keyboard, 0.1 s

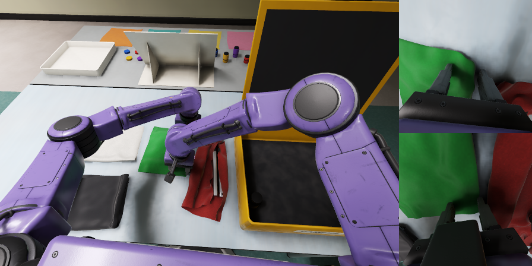R -75 626 277, -10 100 1, 99 10 -9, 49. L -54 625 436, -10 99 1, 99 10 -12, 54. Base. Head 6 54. Camera 643, 0 81 58, 100 0 0

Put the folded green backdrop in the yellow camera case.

R> f1 L> f2
